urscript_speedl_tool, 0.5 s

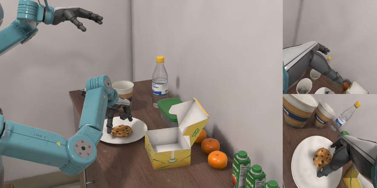R -85 757 1351, 1 100 1, 66 -2 75, 68, tips 15 -10 123, 15 102 125, 6 44 74. L -180 406 1448, 86 36 -36, -40 3 -92, 96, tips 15 12 123, 21 -106 124, 4 -106 125. Camera 799, 0 43 90, 100 1 0

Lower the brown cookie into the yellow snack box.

speedl(in_tool([-0.004, -0.001, 0.025, 0.00, 0.00, 0.00]), a=5) # right
rq_move(74) # right
set_thumb([0.000, 0.000, 0.000]) # right
set_index([0.000, 0.000, 0.000]) # right
set_middle([0.000, 0.000, 0.000]) # right
speedl(in_tool([0.000, 0.000, 0.000, 0.00, 0.00, 0.00]), a=5) # left
rq_move(0) # left
set_thumb([0.000, 0.000, 0.000]) # left
set_index([0.000, 0.000, 0.000]) # left
set_middle([0.000, 0.000, 0.000]) # left
